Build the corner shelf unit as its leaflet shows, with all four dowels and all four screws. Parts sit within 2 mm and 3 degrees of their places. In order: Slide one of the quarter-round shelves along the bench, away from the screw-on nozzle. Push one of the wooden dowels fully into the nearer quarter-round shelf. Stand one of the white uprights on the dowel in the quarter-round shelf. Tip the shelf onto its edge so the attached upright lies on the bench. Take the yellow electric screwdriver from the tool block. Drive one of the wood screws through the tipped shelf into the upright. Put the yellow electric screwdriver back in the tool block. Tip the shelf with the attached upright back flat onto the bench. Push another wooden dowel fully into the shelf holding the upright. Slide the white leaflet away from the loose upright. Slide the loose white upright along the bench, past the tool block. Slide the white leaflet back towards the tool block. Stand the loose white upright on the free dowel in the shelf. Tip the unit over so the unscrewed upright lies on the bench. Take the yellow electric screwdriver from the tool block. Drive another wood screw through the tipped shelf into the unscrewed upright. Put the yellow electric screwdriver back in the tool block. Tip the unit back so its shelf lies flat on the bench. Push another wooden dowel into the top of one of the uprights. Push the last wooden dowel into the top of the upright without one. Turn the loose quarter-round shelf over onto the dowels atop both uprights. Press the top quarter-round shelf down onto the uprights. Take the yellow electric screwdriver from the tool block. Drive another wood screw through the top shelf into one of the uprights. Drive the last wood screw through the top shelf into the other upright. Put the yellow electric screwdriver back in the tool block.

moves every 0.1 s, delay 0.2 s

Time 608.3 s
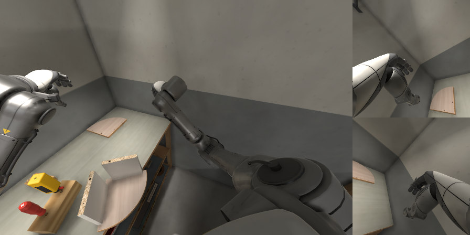C540 R475588398489590543447459574048t513519634i525583635m507583636r489584631e541621333 L390559357478584550516554417070t512492633i525406635m507406635r489405632e374593257 E470540

hold
hold
hold
hold
hold
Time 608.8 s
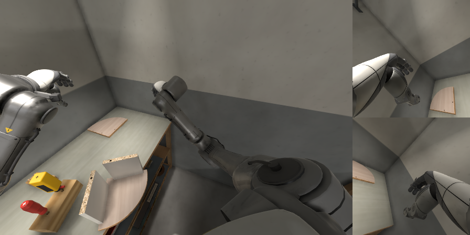C540 R475589399490590543447459574048t513519634i525583635m507583636r489584631e541621333 L391559358478584550516554417070t512492633i525406635m507406635r489405632e374593258 E470540

E503500
E520500
E548500
E583499
E614498
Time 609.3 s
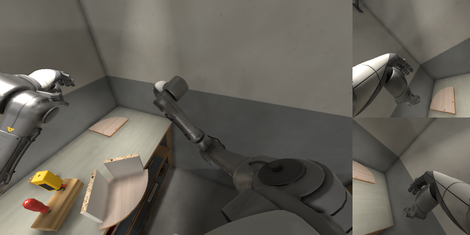C540 R478589399491590543449459575048t513519634i525583635m507583636r489584631e544621333 L393559360479584551514554417070t512492633i525406635m507406635r489405632e375593261 E471540

E636498
E646498
E644498
E630498
E604498
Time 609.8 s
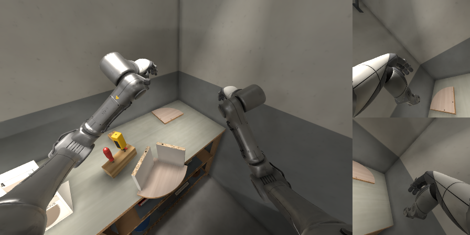C540 R586589377519590540505459591048t513519634i525583635m507583636r489584631e597622284 L495559398515584553461554426070t512492633i525406635m507406635r489405632e420593331 E509539

E569499
hold
hold
hold
hold
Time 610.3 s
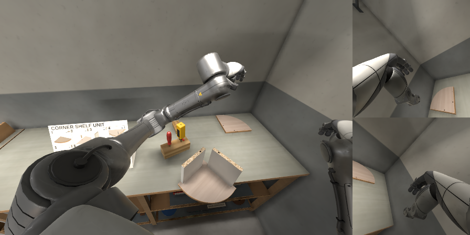C539 R641589325534590528544459580048t513519634i525583635m507583636r489584631e611622237 L568559384536584542432554450070t512492633i525406635m507406635r489405632e471594355 E535539

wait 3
Lt500501501i500499501m500501500
Lt499505501i498494501m499515496r500510498
Lt498511501i495488501m499534479r499535486
Lt498515499i493485498m500543455r500547465
Lt498512499i494489498m501531452r500540450
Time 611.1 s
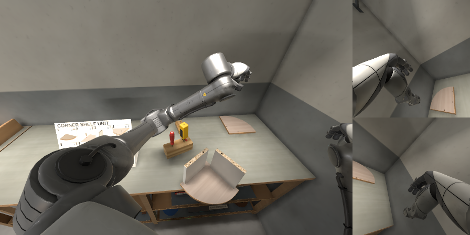C539 R643589323535590527545459579048t513519634i525583635m507583636r489584631e611622235 L570559383537584541432554451071t511496634i524401636m506415633r489411631e473594356 E536539

Lm501513468r502519458
hold
Lt500501500m500500496r501501492
Lr500499495
hold
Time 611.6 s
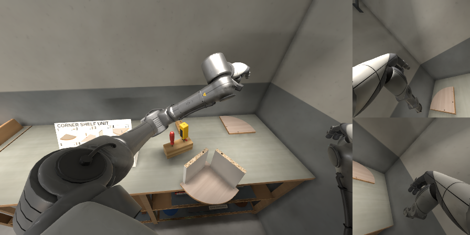C539 R643589323535590527545459579048t513519634i525583635m507583636r489584631e611622235 L570559383537584541432554451072t509509633i517388634m506453582r489458576e473594356 E536539

Li499503501
L496502502t500496501i499508501
L490506507499500501500t501493501i500511501
L482512515497500502500t501490501i500511500
L475517522495499503500t502490500i500510499
L469522527495499504500t502490500i500510496
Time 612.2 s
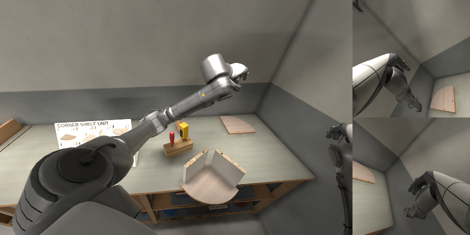C539 R643589323534590527545459579048t513519634i525583635m507583636r489584631e611622235 L568561384536584541431553451066t509507634i516396636m506453580r489457572e471594356 E536539

L466524529495500505500t502491498i500511493
L466524530495500505500t502490494i500510490
L467524530494499505500t502490491i500510492
L467525530494499505500t503490490i501509495
L466525529495499504500t502490493i501510498
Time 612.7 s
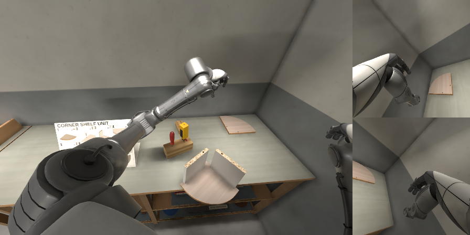C539 R643589323534590527545459579048t513519634i525583635m507583636r489584631e612622235 L551574400529590532428542445038t512489631i516416626m506453580r489457572e453597355 E536539

L466524529495499504500t502491497i501510500
L467524530495499505500t501493499i500505500
L467524530495499505500t501495500i501505500
L467525529495500505500t501496500i501504500
L467525529495500505500t501495500
